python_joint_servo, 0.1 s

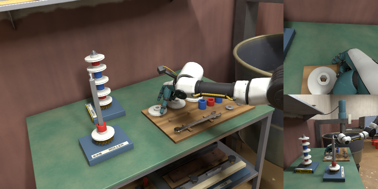R joints 26 15 57 -8 -42 72, 611 -415 46, 42 24 -88, 49 -87 0, 65, tips 15 -8 124, 15 101 125, 7 43 74, -10 40 66, -21 39 60. Torso joints 412. Base. Camera 244 372 544, 44 -77 -46, -89 -45 -10
arm.servo_j([0.457, 0.262, 1.002, -0.135, -0.740, 1.264])
arm.gripper.move(0.065)
arm.move_thumb(0.015, -0.008, 0.124)
arm.move_index(0.015, 0.101, 0.125)
arm.move_middle(0.007, 0.043, 0.074)
arm.move_ring(-0.010, 0.040, 0.066)
arm.move_little(-0.021, 0.039, 0.060)
torso.move(0.412)
base.move(0.000, 0.000, 0.000)

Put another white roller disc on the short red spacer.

arm.servo_j([0.497, 0.240, 0.883, -0.182, -0.660, 1.294])
arm.move_thumb(0.015, -0.007, 0.124)
arm.move_ring(-0.010, 0.040, 0.065)
